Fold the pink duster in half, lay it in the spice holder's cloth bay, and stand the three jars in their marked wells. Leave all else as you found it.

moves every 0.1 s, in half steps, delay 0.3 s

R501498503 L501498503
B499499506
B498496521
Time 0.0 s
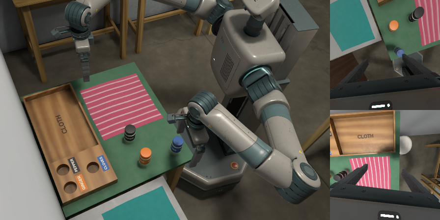C554 R453756478500600500472500596128e495701551 L554757393500600500472500596128e622703344

B496492539
B494489552
B493488556
B494489551
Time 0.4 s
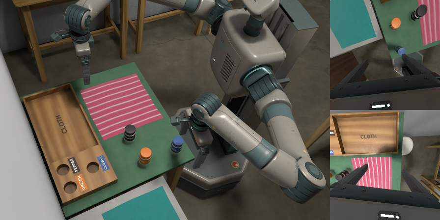C554 R456756466500600500464500593128e493701545 L564757389500600500464500593128e632703345

B496492539
B498496521
hold
R501500503
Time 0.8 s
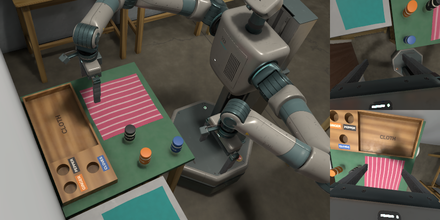C554 R465755449500600500453500588128e490701529 L581757387500600500453500588128e657703352

hold
hold
hold
hold
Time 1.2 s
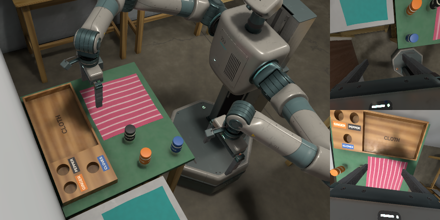C554 R465756447500600500452500588128e490701528 L582757386500600500452500588128e659703353

hold
R502500505500504500500 L495500506500496500500
R504502511500508500494 L489500513500492500494
R506506519500514500500 L476502521500486500500
R507510526500520500491 L462504532500478500492
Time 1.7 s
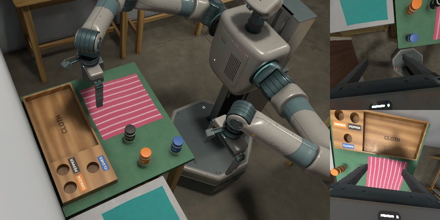C554 R465756447500600500452500588128e490701528 L582757386500600500452500587128e659703353

R509514536500530500500 L445508544500468500500
R512518542500538500493 L432512555500460500493
R512520547500542500500 L425514561500456500500e404454517
R514522547498544499493 L422514562499454502492e401454524
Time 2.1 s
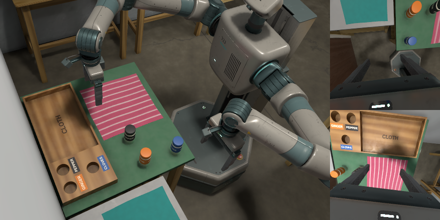C554 R466757450500600500460500592116e489701532 L577758390500600500443500582114e651699353

R513522549498544499500 L422514562499454502500e399458528
R515522550500546500493 L421514563499454502493e398464529
R514522547500544500500 L421514563500454500500e398468534
R514522547500544500493 L420514561502454501492e400470539
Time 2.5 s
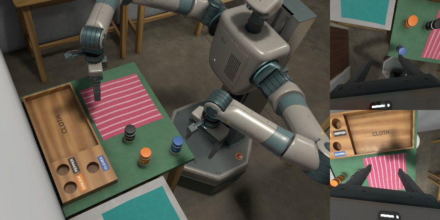C554 R468761458500600500485500599102e486702542 L564761400500600500423500564099e634691357

R514522547501544498500 L420514561501454503500
R516520548501546498492 L419514563501454503492
R516522548501546498500 L421516563499452502500
R513522549500544500493 L422514562499452502493
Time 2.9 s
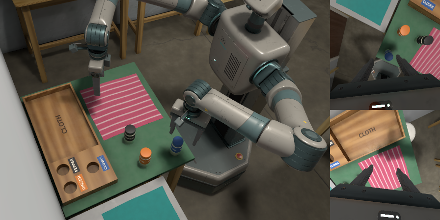C554 R470766467500600500516500599088e485703551 L548764411501600500407501537084e617685364

R514522547500544500500 L422514562499454502500
R514522547500544500493e500502545 L420514561501454503492e412488559
R516522548500544500500e500504545 L420514561501454503500
R515522546498544499493e501504543 L420514561501454503493
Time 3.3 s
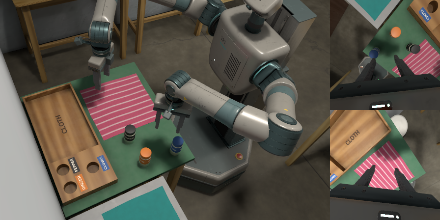C554 R472770474500600500539500592073e484703559 L535766421501600500401501512069e600682372

R515520546500544500500 L423514560499454502500
R515522546500546500493 L423518560500454500493
R515526546500544500500 L424530558500454500500
R515530546500544500494 L430546555501458503500
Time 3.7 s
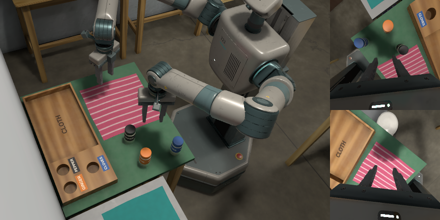C554 R475774482500600500562500578059e485704568 L521769431500600500401500484054e585680384

R514546543500540500500 L448570541501470503500
R512560538500536500500 L470588523501482503500e449544526
R511566523501524498500 L489590508
R506560510 L499574502
